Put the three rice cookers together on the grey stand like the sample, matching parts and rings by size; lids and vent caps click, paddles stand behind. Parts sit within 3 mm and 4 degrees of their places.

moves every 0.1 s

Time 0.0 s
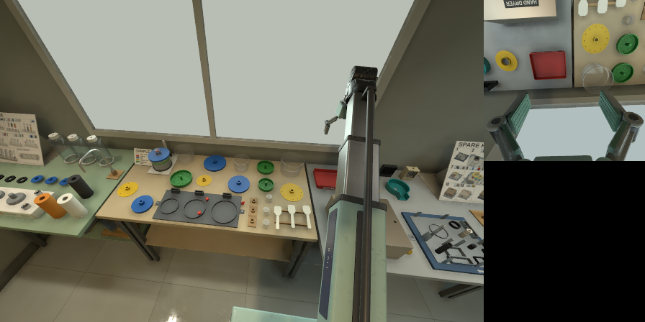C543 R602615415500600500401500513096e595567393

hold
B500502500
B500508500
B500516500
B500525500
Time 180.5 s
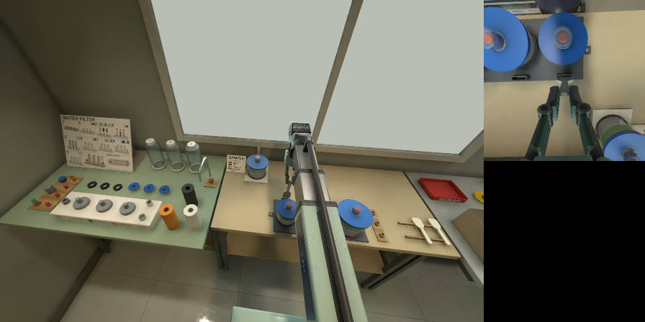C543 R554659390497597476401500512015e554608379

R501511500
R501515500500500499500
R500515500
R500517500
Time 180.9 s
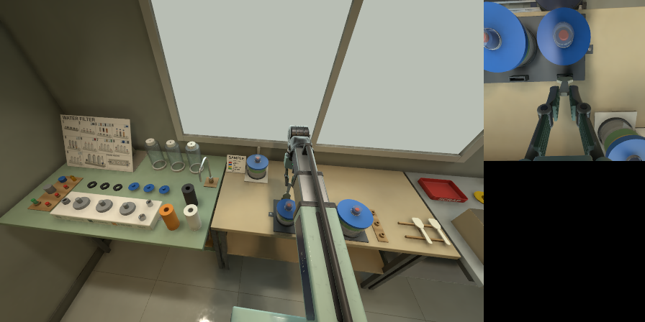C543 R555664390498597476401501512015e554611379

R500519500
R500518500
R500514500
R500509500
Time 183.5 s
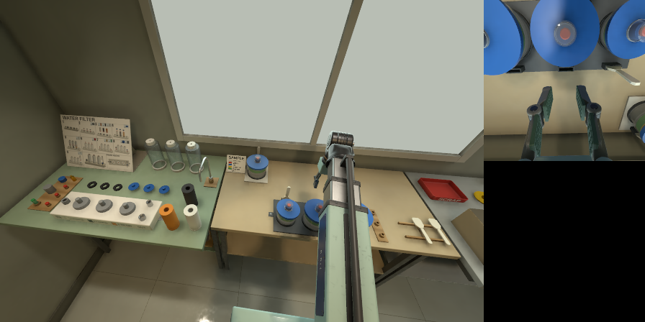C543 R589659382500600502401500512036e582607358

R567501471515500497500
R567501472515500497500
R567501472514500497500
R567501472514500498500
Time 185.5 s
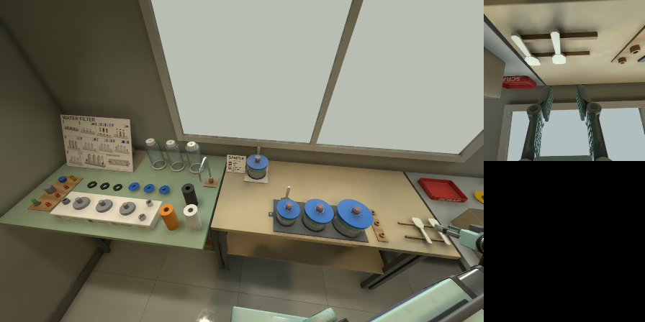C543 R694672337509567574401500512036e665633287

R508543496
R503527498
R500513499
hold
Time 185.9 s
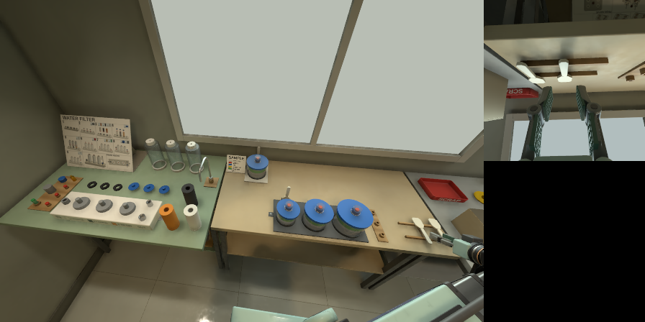C543 R696684336509567574401500512036e667643287

hold
hold
R500506501511500498500
R499513501521500497500
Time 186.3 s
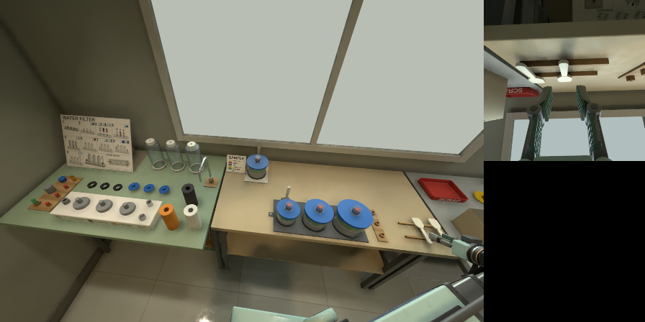C543 R696685337510563577401500512036e667644286

R499519500530500496500
R500520500532500496500
R501519500529500496500
R501519500523501497500
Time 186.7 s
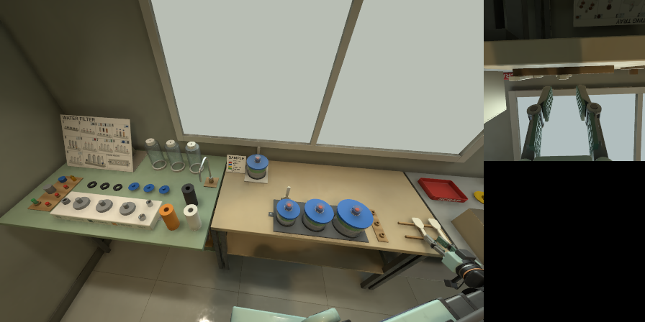C543 R696691337512533594401501512036e666663278

R501517501514501498500
R500516502
R500511502
R500506501500499500472
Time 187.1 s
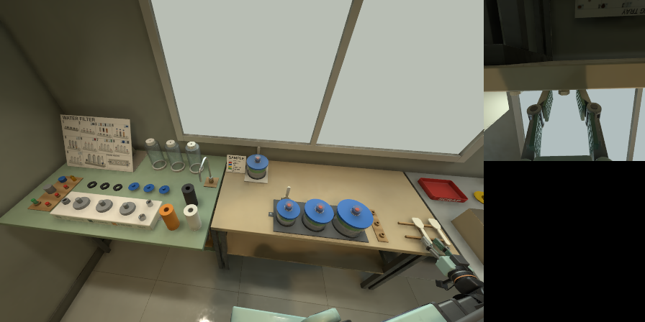C543 R696696337513524596401501513036e666673277

hold
R500500500
hold
hold
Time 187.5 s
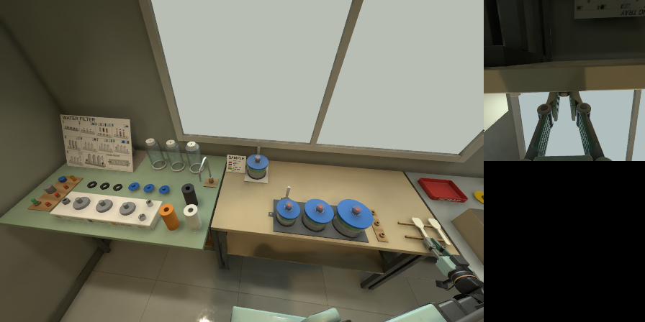C543 R696696337512525596401501512015e666674277

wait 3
R499488501
R496476503499500500500
R487464509493500501500
R475460517485501502500
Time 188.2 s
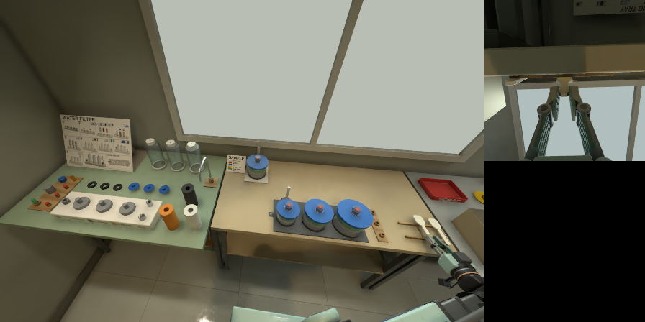C543 R695690338512526596401501512015e665668278

R463463526479501503500
R454469532476500503500
R449476535475500503500
R446480537475500503500
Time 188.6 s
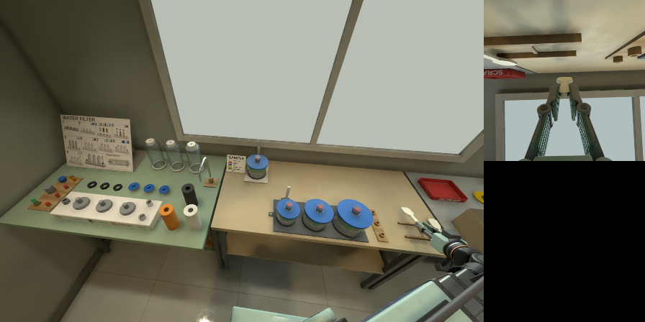C543 R681679348511551586401500512015e652647290

R445482537474500503500
R445483537473500503500
R446483537474500503500
R445483537475500504500
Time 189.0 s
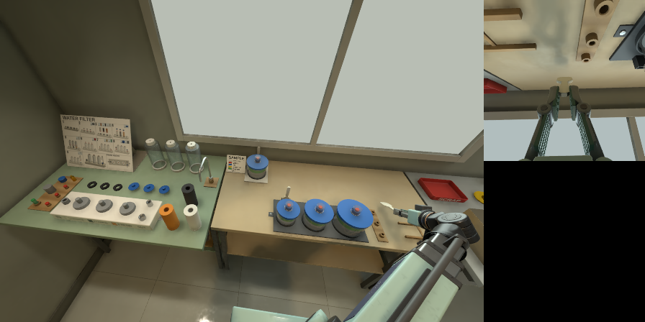C543 R663674360509574566401501512015e637631308

R445483536477500504500
R444483535477500504500
R443483533476500503500
R441483532474500503500
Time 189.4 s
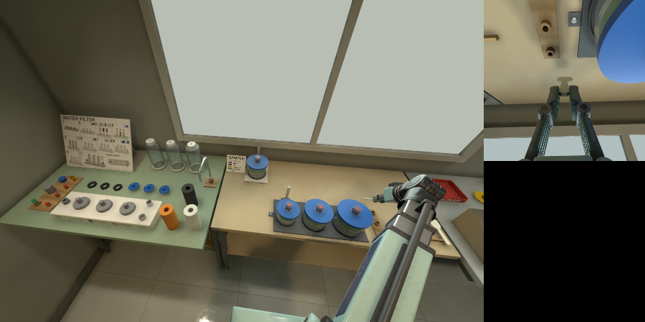C543 R645668372506590544401500512015e624619329

R440484529473499504500
R439484527472499504500
R437485524473500504500
R436486521474500504500
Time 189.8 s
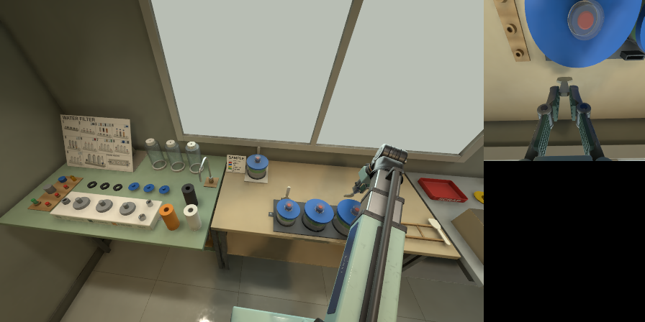C543 R625663381502599514401500512015e610610352

R433487515477500504500
R433489510480500504500
R432491506483500503500
R434495504486500502500
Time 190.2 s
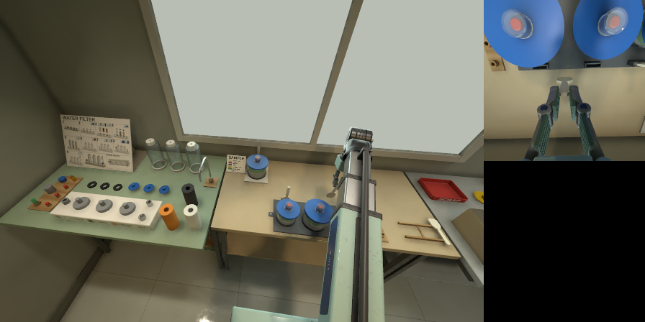C543 R603658386499599490401500512015e594606368

R445500502488500502500
R459505501489500502500
R477506500492500502500
R489505501
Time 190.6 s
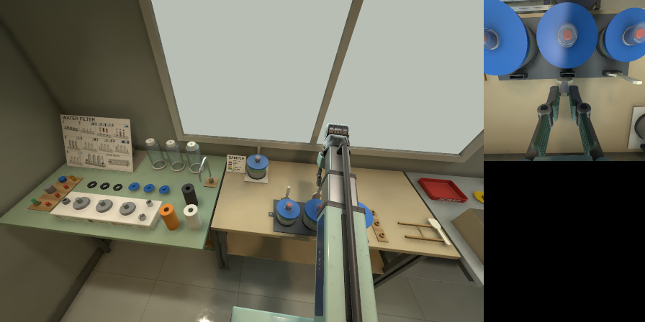C543 R587659386498597477401501512015e582607375

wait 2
R500500500
hold
R500504500
R500512501499500500500
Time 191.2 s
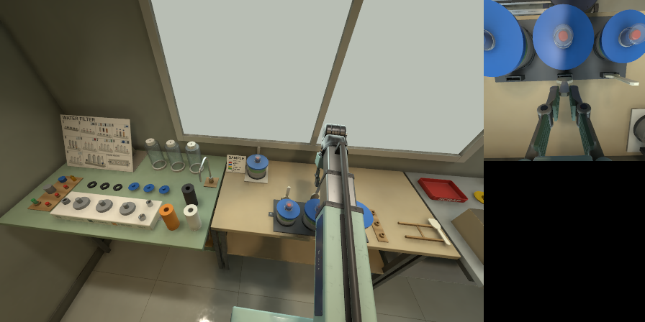C543 R586660386497597476401500512015e581608376

R500517501
R500518501
R500518501
R500519500
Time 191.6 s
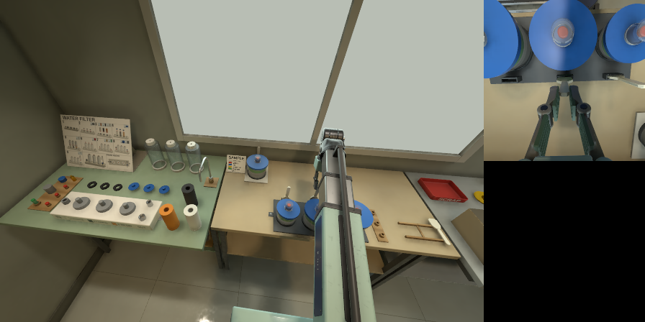C543 R586665387497597475401500512015e581613377

R500520500
R500518500
R500513500
R500507500
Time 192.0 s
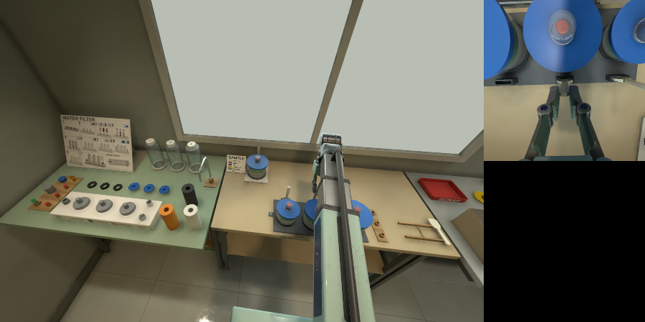C543 R586671387497597475401500512015e581618377

hold
hold
R500504500
R500501500500500500515
hold
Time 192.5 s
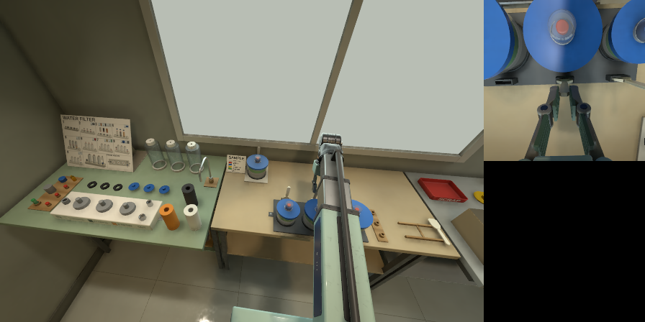C543 R586671387497597474401500512016e581618377

hold
hold
hold
hold
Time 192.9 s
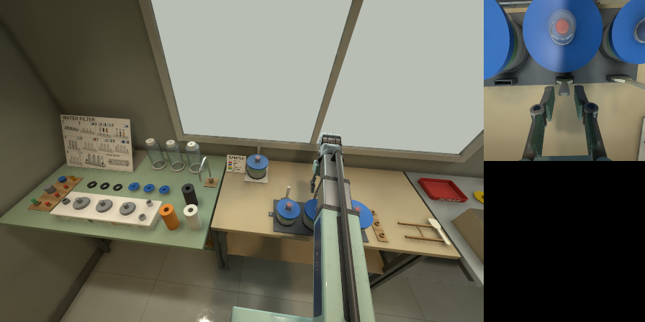C543 R586671386497597474401500512030e581618377

hold
R501491510
R504484518501500499500
R515480519505500499500
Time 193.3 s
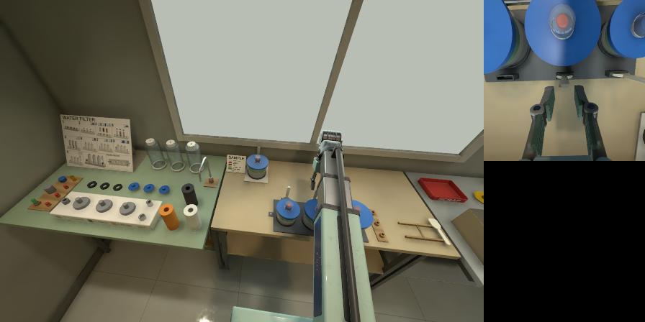C543 R587668390497597475401500512030e582616379

R528483511510500499506
R545492500513500499500
R558500493514500498500
R565508490514500498500
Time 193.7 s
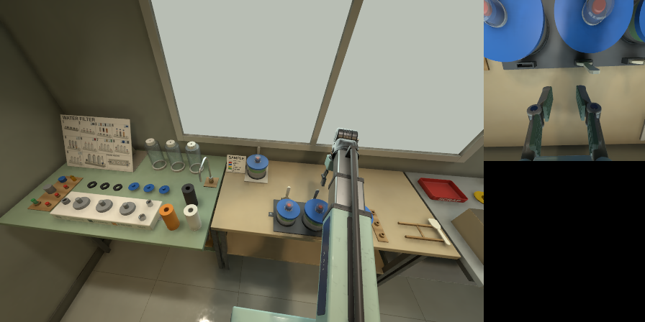C543 R601665390499599489401500512036e591611375

R569511488515500498500
R569512487517500497500
R569512485519500497500
R568512483520500497500
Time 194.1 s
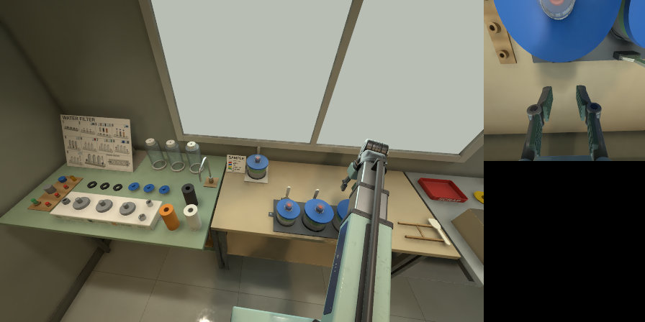C543 R624669386501600508401500512036e609614362

R568512480520500497500
R567512477519500497500
R566512475517500497500
R565511473516500497500
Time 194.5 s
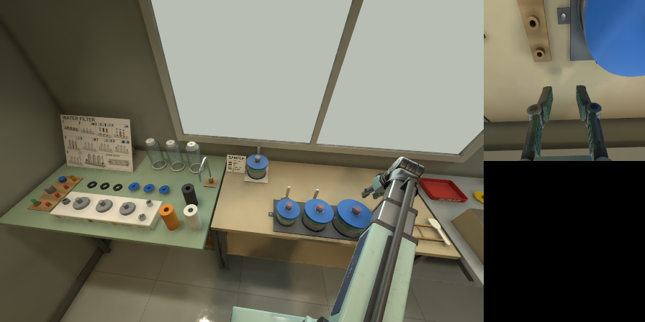C543 R646673379503596529401500512036e626619345

R564511472515500497500
R564511469514501497500
R563511468513501498500
R562511467513501498500
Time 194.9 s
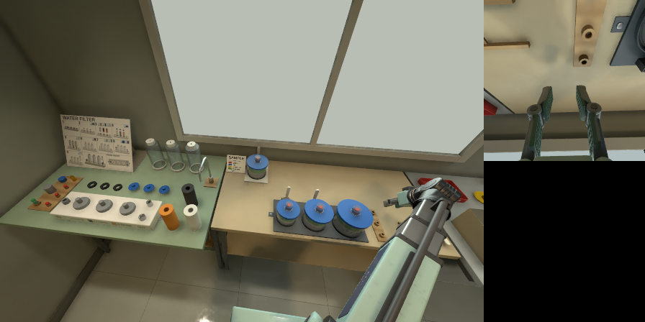C543 R667677369505590544401500512036e643625330

R562511466513500498500
R561510465513500498500
R561510464513500498500
R561510464513500498500
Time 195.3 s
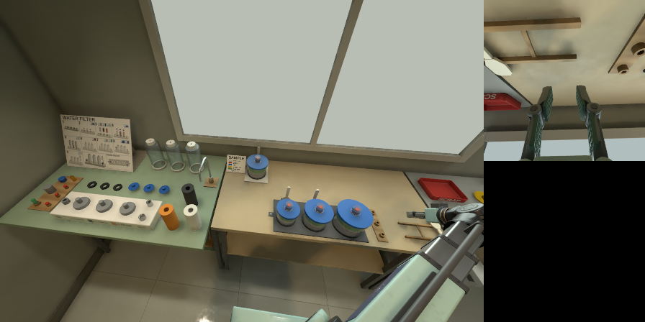C543 R688680357507582557401500512036e660632314

R560510464514500498500
R560510464514500498500
R557510466514501498500
R549509471511501498500
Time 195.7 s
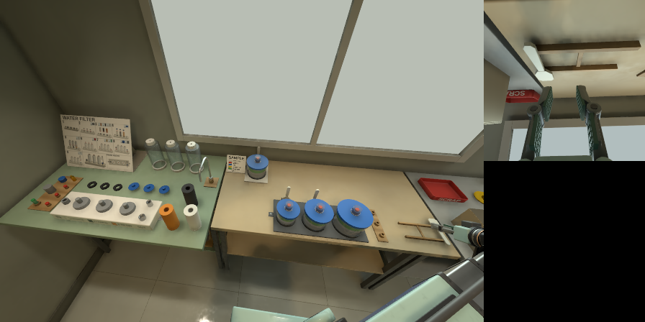C543 R707683345508572569401500512036e677639299

R537506478509501498500
R522504486
hold
hold
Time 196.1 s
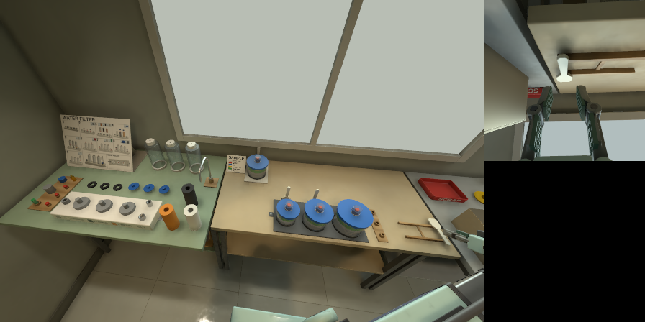C543 R715685341510567573401500513036e685644291

R501500500500500500500
hold
hold
R500505501510500499500
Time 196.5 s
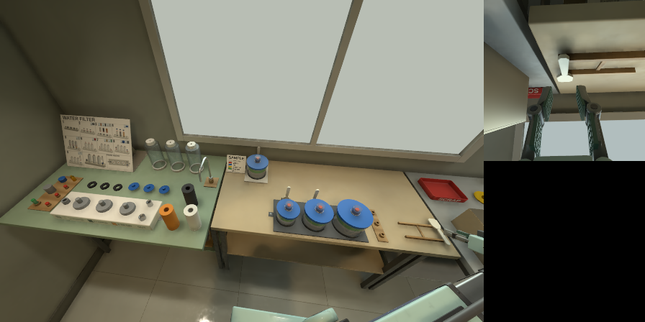C543 R715685341510567574401500513036e685644291

R499510501519500498500
R499515501528500497500
R500516501529500496500
R501516501525500496500
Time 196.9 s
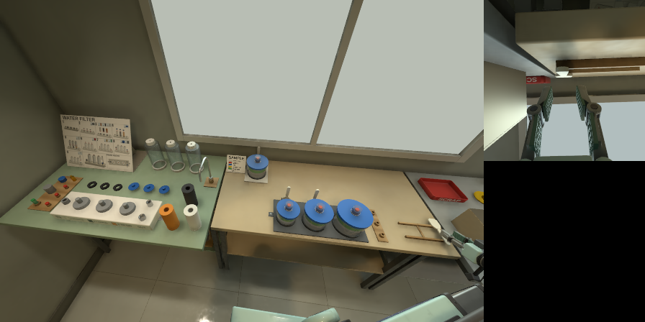C543 R715689341511543590401500513036e684657285

R501516501518500497500
R500516501
R500514501505500500500
R500510501
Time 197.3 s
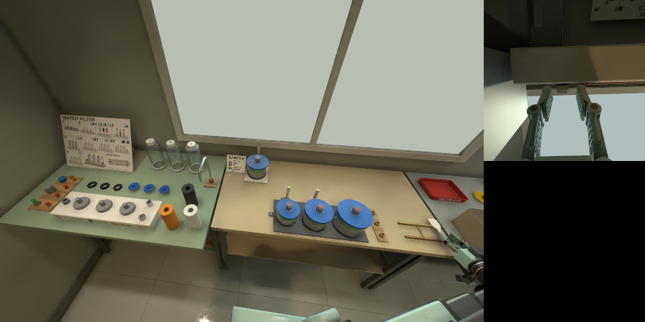C543 R715694342512531594401501513036e684669282

R500505501500500500472
hold
hold
R500500500500500500500
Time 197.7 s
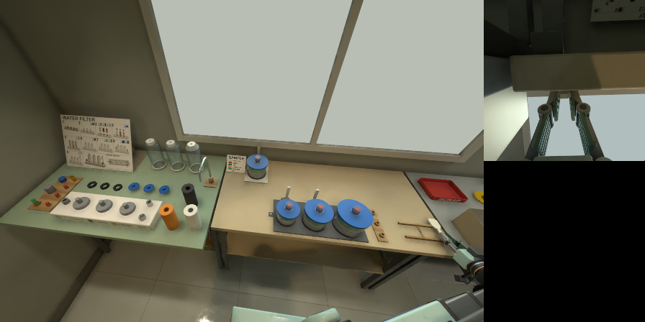C543 R715695342512531594401501513013e684670282

hold
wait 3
R499487501
R497474502499500500500
R488461506495500501500
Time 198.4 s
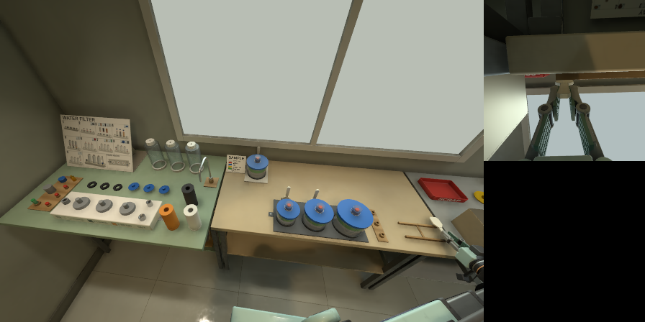C543 R714690342512532594401501513013e684668282

R477457511489500501500
R462461518481500503500
R451468524474500503500
R443478528470500504500
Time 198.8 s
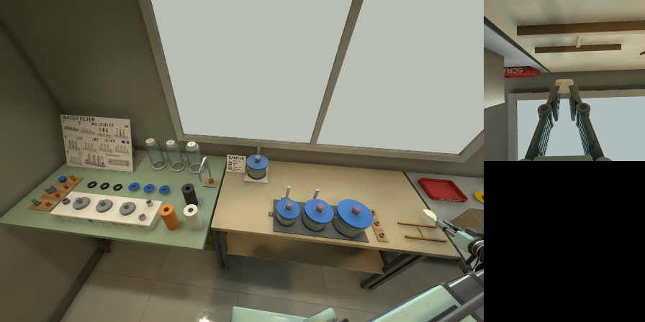C543 R702678348511552585401500512013e675648290

R439484529469500504500
R437488530469500504500
R437490530468500504500
R437490530469500504500
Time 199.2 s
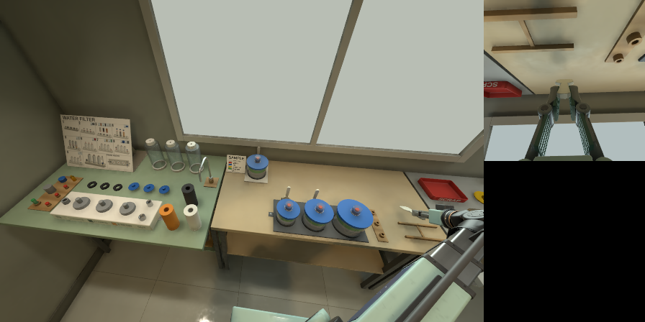C543 R681674358507579561401500512013e657631308

R437490530470500503500
R437490529474500503500
R436490530477500503500
R436490530478500503500
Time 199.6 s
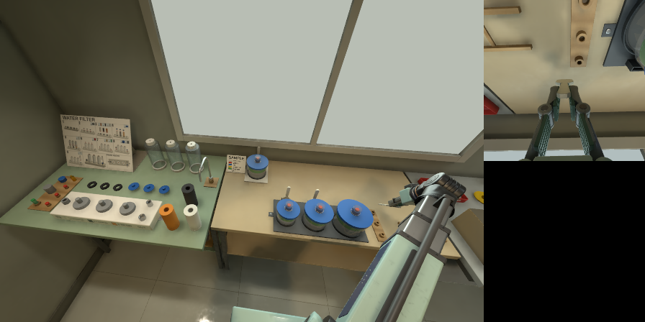C543 R660671368505594535401501512013e641620329

R436489530477500503500
R435489529475500504500
R436489528473500504500
R438491525470500505500
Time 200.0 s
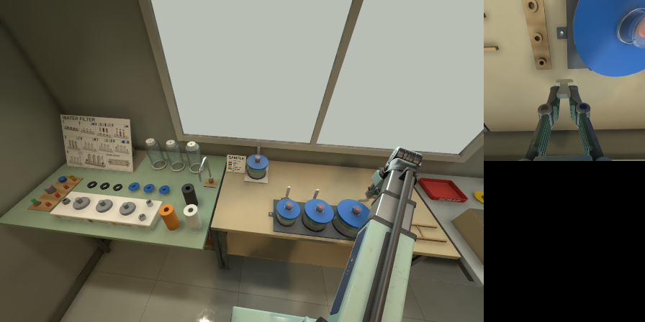C543 R639667378501600507401501512013e625614351

R443491521468500505500
R453493515469500505500
R464495510474500504500
R478497505483500503500
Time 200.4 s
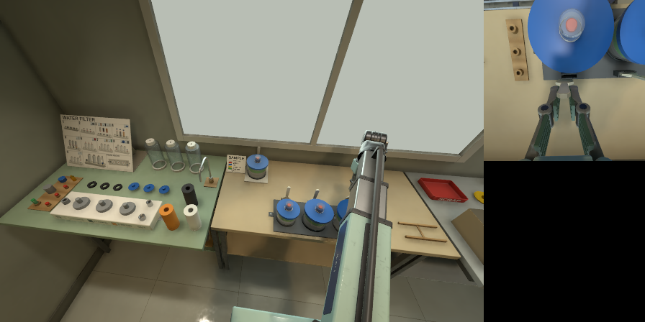C543 R624665383497596474401500512013e614612374

hold
hold
hold
hold
R499507499
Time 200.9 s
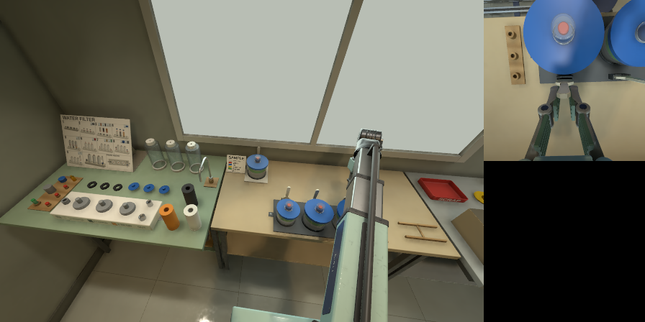C543 R622664383496595470401500512013e613613378

R499513499
R499516499
R500516500
R500517500
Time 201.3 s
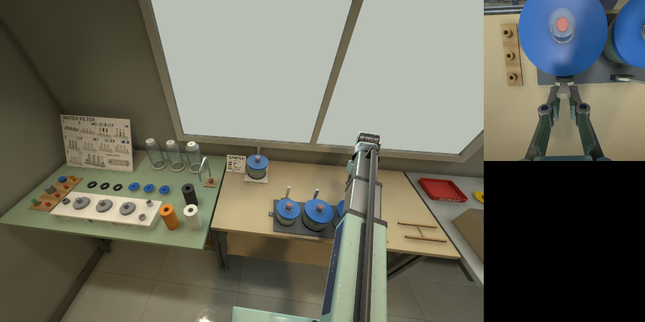C543 R622669383496595470401500512013e613617378

R500519500
R500518500
R500515500
R500509500
